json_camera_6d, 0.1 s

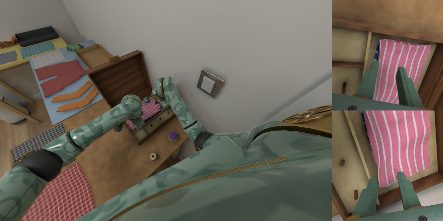R -44 -32 672, -20 35 91, -63 -76 16, 32. L -172 59 608, -20 35 92, -62 -77 16, 29. Base. Camera 619, 0 -57 -82
{"right": {"position": [-0.044, -0.032, 0.672], "rotation": [-0.749, 0.548, -0.373, -0.633, -0.758, 0.158], "gripper": 0.032}, "left": {"position": [-0.172, 0.059, 0.608], "rotation": [-0.757, 0.540, -0.368, -0.623, -0.767, 0.156], "gripper": 0.029}, "base": [0.000, 0.000, 0.000]}

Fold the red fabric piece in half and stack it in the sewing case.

{"right": {"position": [-0.046, -0.035, 0.654], "rotation": [-0.766, 0.530, -0.364, -0.621, -0.756, 0.207], "gripper": 0.032}, "left": {"position": [-0.177, 0.054, 0.591], "rotation": [-0.774, 0.523, -0.358, -0.611, -0.764, 0.205], "gripper": 0.034}, "base": [0.000, 0.000, 0.000]}
